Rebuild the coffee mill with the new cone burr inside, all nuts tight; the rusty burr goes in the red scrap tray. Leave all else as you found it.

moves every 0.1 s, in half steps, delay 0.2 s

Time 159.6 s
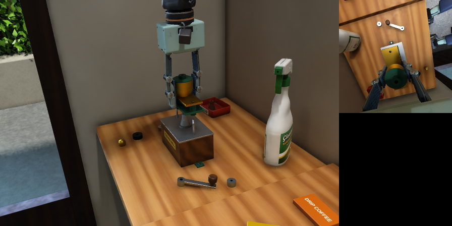C526 R504579437500600500406500465048e451470380

R500504500
R500506500
R500506500
R499504498
R500504500
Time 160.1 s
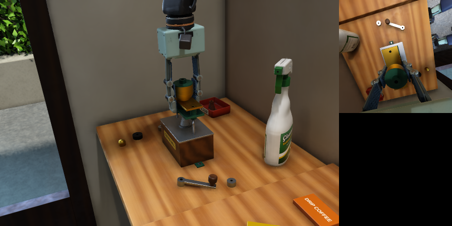C526 R504582437500600500406500465048e452471380

R498504501
R498504501
R499504498
R499504498
R500494500
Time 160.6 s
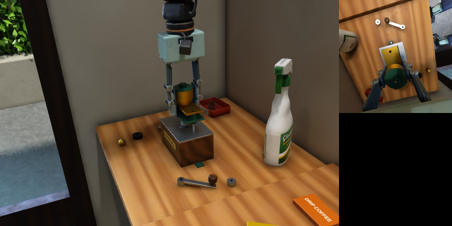C526 R504585437500600500406500465048e453472381

hold
hold
hold
hold
hold
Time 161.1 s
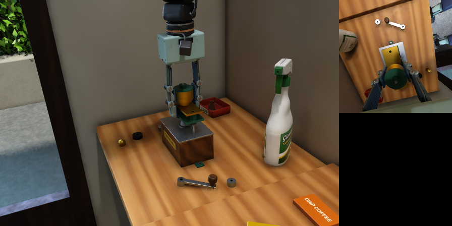C526 R504585438500600500406500465048e453472381

R500492500
R500490500
R499490498
hold
R499496498
R500500500
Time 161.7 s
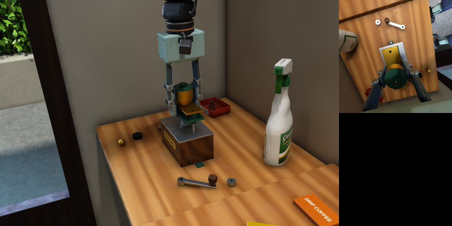C526 R504584437500600500406500465048e453472380

R500504500
R500506500
R499506498
R499506498
R499494498
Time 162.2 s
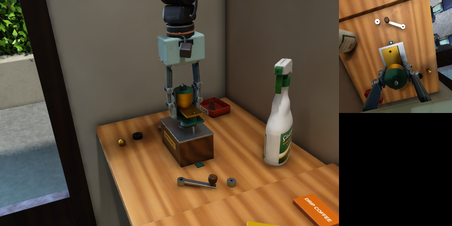C526 R504586437500600500406500465048e453473381

hold
hold
hold
hold
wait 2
R500492500
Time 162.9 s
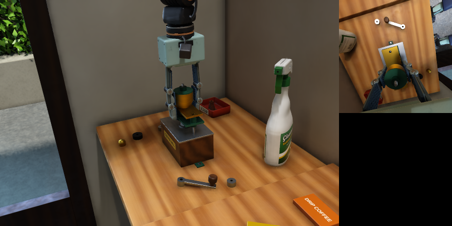C526 R504586437500600500406500465048e453473381

R500490500
R498490501
hold
R498498501
R500502500500498500500
R500506500
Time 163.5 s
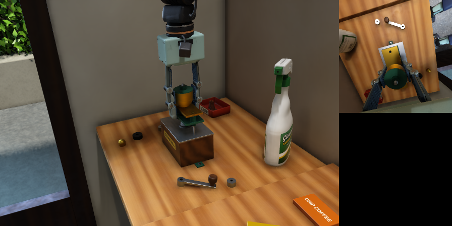C526 R504586437500600500406500465048e453472381

R500506500
R499506498
R499504498
R499504498
R500504500
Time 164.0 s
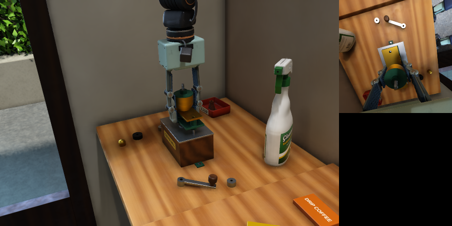C526 R504589437500600500407500464048e454473381

R500506500
R500504500
R500504500
R500504500
R498504501
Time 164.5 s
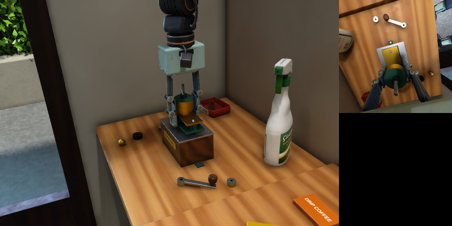C526 R504592437500600500407500464048e455474382

R497504500
R499494498
hold
R500494500
hold
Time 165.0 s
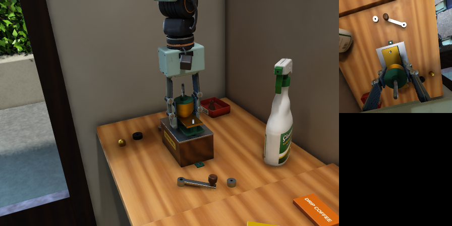C526 R504593437500600500407500464048e456475382

hold
hold
R500500500500500500512
hold
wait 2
R497492500
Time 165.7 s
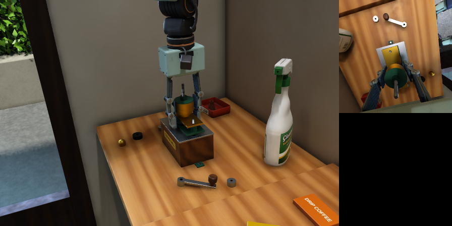C526 R504593438500600500407500464058e456475382

R498470501
R500444500
R502424499
R500422500
R498436504
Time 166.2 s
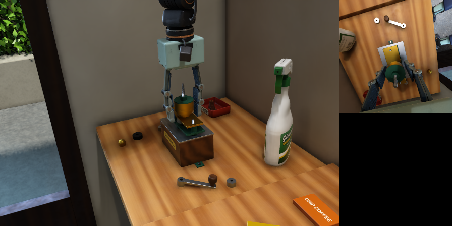C526 R504586438500600500407500464060e453472381

R491458515500496500500
R480486536500490500500
R469510557500488500500
R461532571500486500500
R458546576500486500500
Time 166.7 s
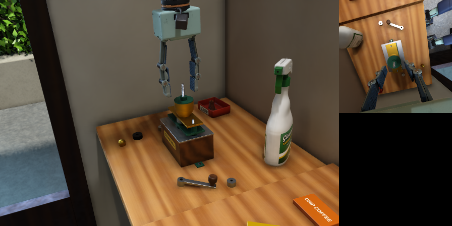C526 R501572441500600500408500461060e448468381

R458556573500486500500
R460564569500484500500
R466572560500484500500
R473576547502486499500
R482572529503490500500
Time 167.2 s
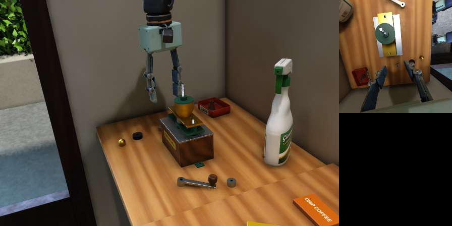C526 R491585461500600499414500448060e452476393

R491556515503494500500
R497536505502496499500
R498516501
R499506498500500500500
hold
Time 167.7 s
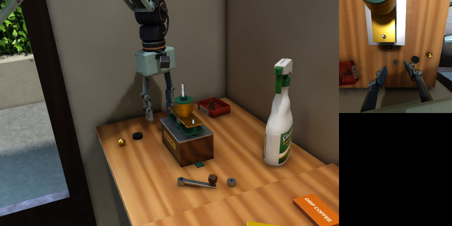C526 R486601468500600500419500441060e456484401

hold
R502514499500500500473
R502530499
R500536500
R498530501
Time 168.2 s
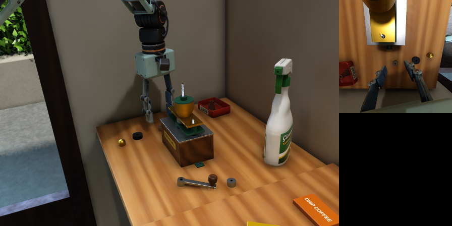C526 R486603468500600500419500441060e457485402

R500524500
R501516502
R500508500
hold
hold
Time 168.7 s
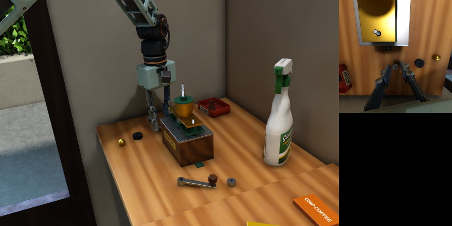C526 R486611468500600500419500441033e459488404

hold
R500500500500500500476
hold
hold
hold
hold
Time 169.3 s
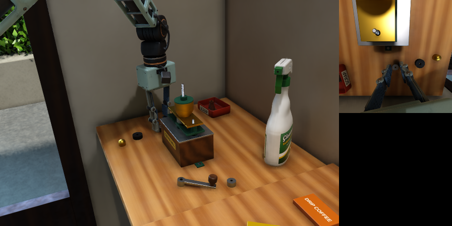C526 R486611468500600500419500441022e459488404

hold
R500488500500494500500
R502464499500480500500
R505436493500454500500
R510416487501420502500
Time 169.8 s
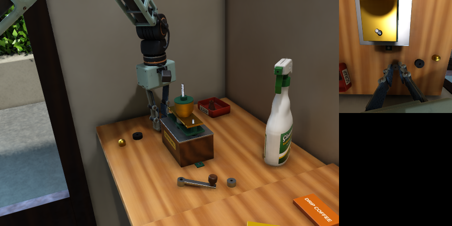C526 R486609468500600500421500438019e459488404

R517408476501398502500
R525406467500390500500e513480432
R530412457498388501500e514484430
R536424449498390501500
R538440448500390503500
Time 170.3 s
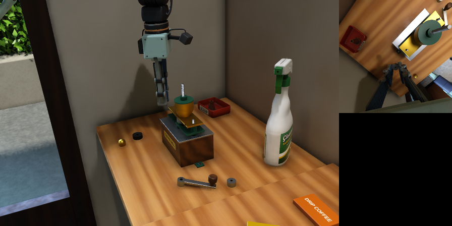C526 R491586462501600500494500400019e459481390

R533460451500390503500
R524488466500408500500
R512518483500446500500
R503534495500476500500
R500534500
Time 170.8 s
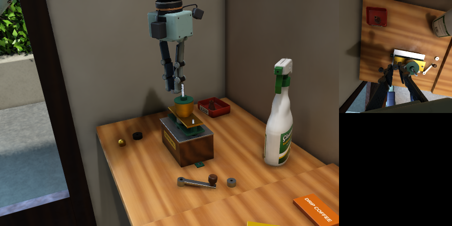C526 R499575450500600500576500435019e463480374

R500524500
R500510500
R500502500500500500500
hold
hold
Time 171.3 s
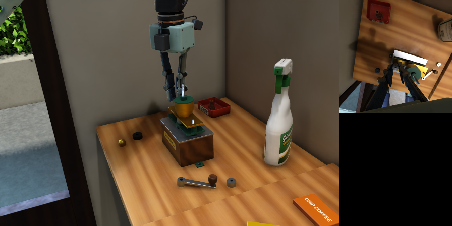C526 R499582450500600500579500439019e465483374

hold
R498502501
R498504501
R500506500
R500508500
R500510500
R500510500
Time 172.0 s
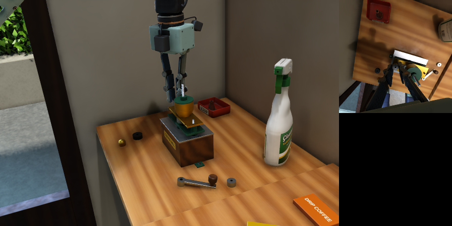C526 R499582450500600500579500439019e466483374

R500510500
R500508500
hold
R500500500
hold
hold
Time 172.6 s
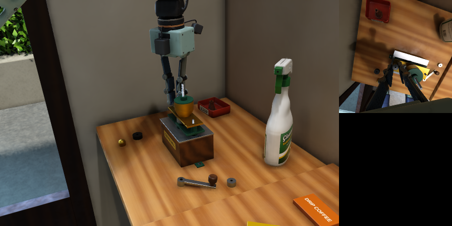C526 R499584450500600500579500439019e466484375

hold
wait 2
R499500498500524500500
R499500498500554500500
R499500498500584500500
R499500498500608500500
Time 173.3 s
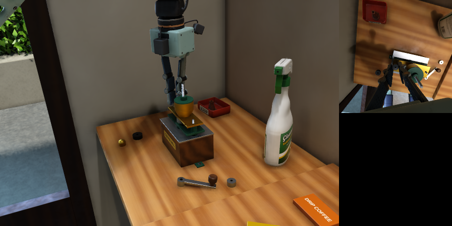C526 R499584450500600500571500430019e466483375

R499500498498616501500
R499500498497616500500
R499500498497616500500
R499500498499616498500
R499500498497620500500
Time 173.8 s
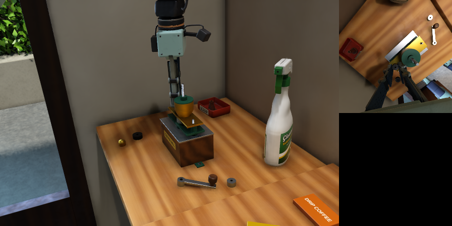C526 R499584450500600501478500402019e459478381

R499500498498620501500
R499500498498618501500
R499500498497618500500
R499500498497616500500e483494524
R499500498498618501500
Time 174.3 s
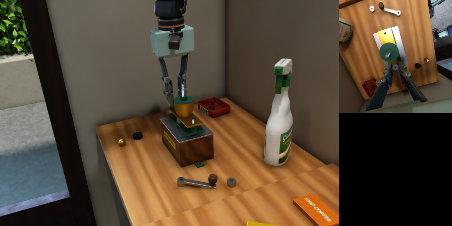C526 R499584450500600501403500477019e452473388

R499500498498618501500
R499500498498618501500
R499500498498618501500
R499500498497618500500
R499500498499616498500
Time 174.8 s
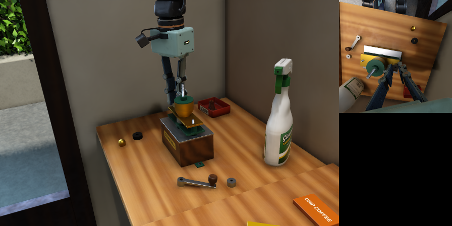C526 R499584450500600500437500577019e447471394

R499500498499618498500
R499500498499618498500
R499500498498618501500
R499500498498616501500
R499500498497616500500
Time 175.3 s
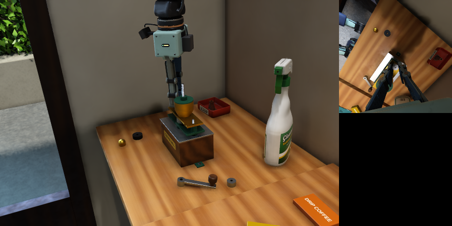C526 R499584450500600501542499591019e441471401

R499500498497618500500
R499500498497618500500
R499500498497618500500e483504521
R499500498497612500500
R499500498499594498500
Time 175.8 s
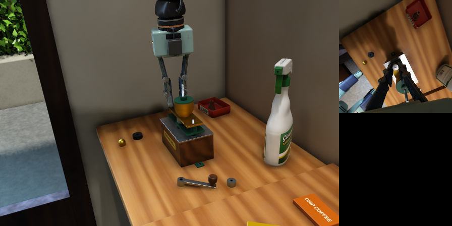C526 R499584450500600501600500503019e436471407

R499500498499568498500
R499500498500538500500
hold
hold
R499500498497498500510
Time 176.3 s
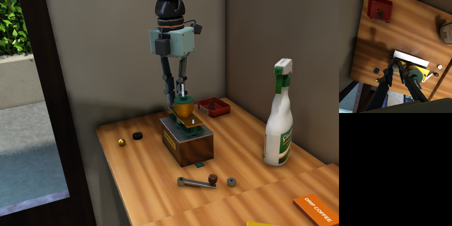C526 R499584450500600501581500442019e433472411

R499500498497498500507
hold
hold
R500500503500496500500
R500496503500474500500
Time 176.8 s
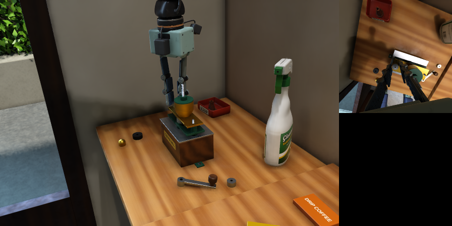C526 R499584450500600499582500442026e433472412

R498492501501446502500
R498488501501416502500
R501488502500396500500
R501492502500386500500
R500496500501382502500
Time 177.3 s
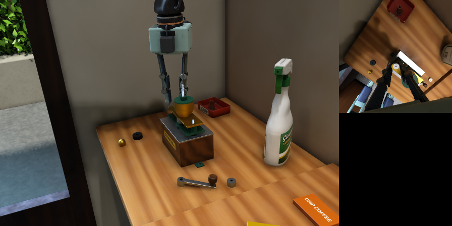C526 R498583450500600500599500487026e434471409

R500500500501382502500
R500500500500382500500
R500500500498382501500
R500500500500382503500
R500502500501384502500
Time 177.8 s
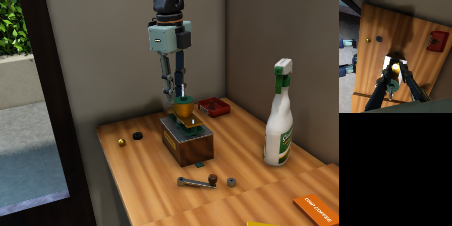C526 R499582451501600500556500583026e438470402

R500500500501382502500
R500500500500382500500
R502500499500382500500
R500500500501382502500
R500500500501382502500
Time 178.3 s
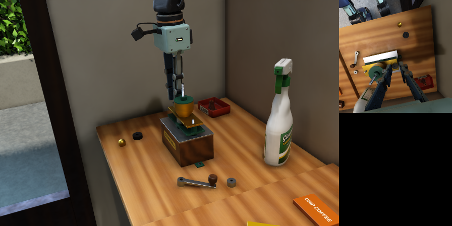C526 R499582451500600500450500587026e443470397

R500500500500382500500e525508473
R500500500500382500500
R500500500500382500500
R500500500500382500500
R500500500500382500500
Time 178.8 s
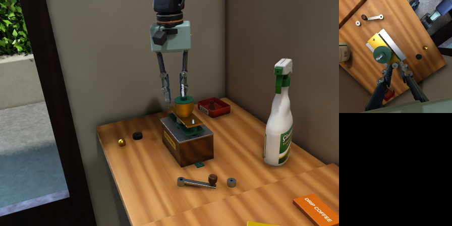C526 R499582450500600500400500494026e450472390

R500502500500384503500
R500502500500384503500
R500500500500382500500
R500500500502382499500
R500500500501382502500
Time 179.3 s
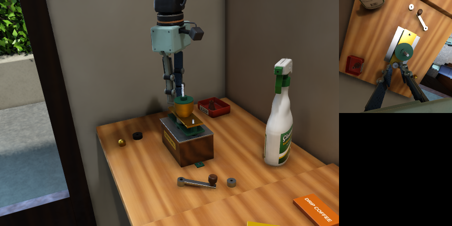C526 R499582450500600500461500408026e456475384

R500506497501382502500
R502512499500386500500
R500514497500406500500e530526479
R500512500500432500500
R500506497500464500500
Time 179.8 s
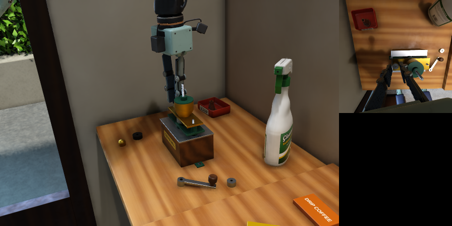C526 R499583450500600500563500423026e463480377

R500502500500488500500
R500500500
hold
R500500500500500500483
R500500500
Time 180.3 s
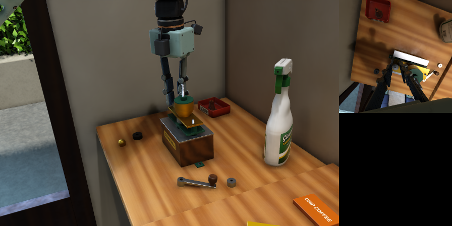C526 R499584450500600500580500440026e466483375

hold
hold
hold
hold
R500500500500506500500
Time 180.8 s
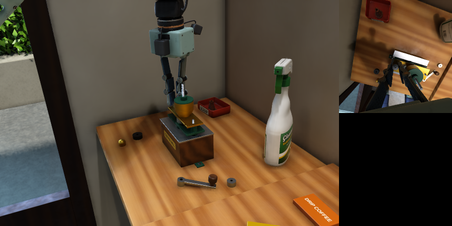C526 R499584450500600500580500440019e466483375

R500500500500526500500
R500500500500552500500
R500500500500584500500
R500500500500606500500
R500500500500614500500
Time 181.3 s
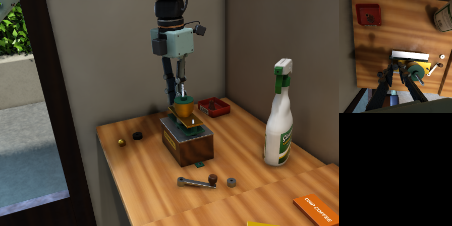C526 R499585450500600500560500420019e464482376

R500500500500616500500
R499500498499618498500
R499500498499618498500
R499500498500618500500
R499500498498616501500
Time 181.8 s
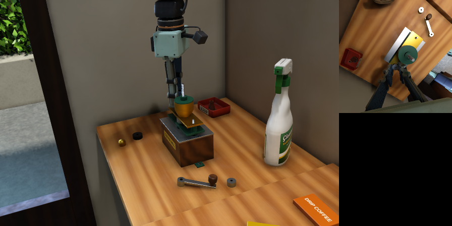C526 R499585450500600500456500410019e457476383

R499500498497616500500
R499500498497618500500
R499500498497618500500
R499500498498616501500e482494519
R499500498500618500500
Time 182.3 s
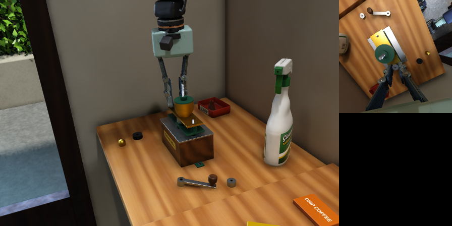C526 R499585450500600500400500499019e451473390

R499498498500618500500
R499498498498618501500
R499498498497616500500
R499498498497616500500
R499498498499616498500
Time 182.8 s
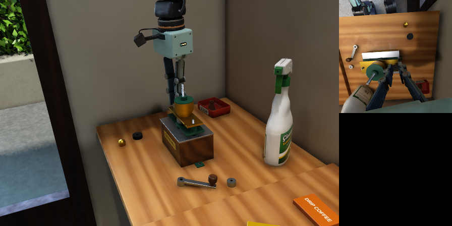C526 R499585450500600500456500590019e445471396

R499498498499618498500
R497498500499616498500
R497498500499616498500
R497498500499620498500
R497498500500620500500e485504520
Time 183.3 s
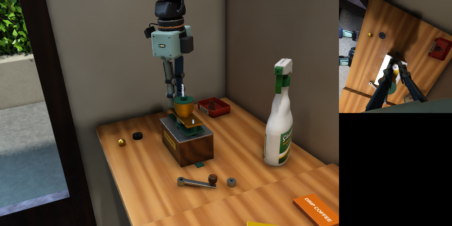C526 R499585450500600500560499580019e440471403

R500498500500618500500
R500498500500618500500
R500498500499614498500
R500496500499594498500
R500496500500568500500
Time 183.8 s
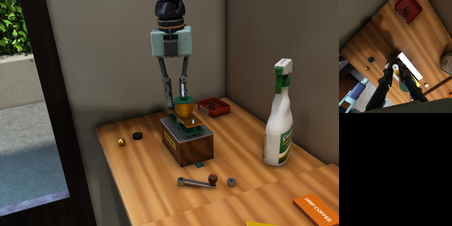C526 R499585450500600500598500481019e435472409

R500496500500538500500
hold
R500496500500502500500
hold
hold
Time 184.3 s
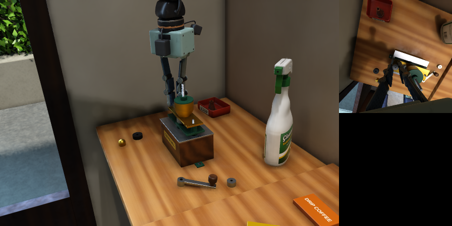C526 R499585450500600500581500442019e432473412

hold
hold
R500494500
hold
R500492500
hold
hold
R500500500
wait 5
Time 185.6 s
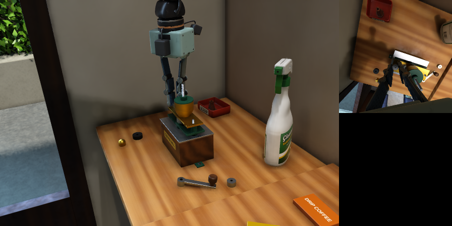C526 R499585450500600500581500442019e432473412

hold
hold
R500500500500500500510
R500500500500500500507
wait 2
R500498500500494500500
R500492500500472500500
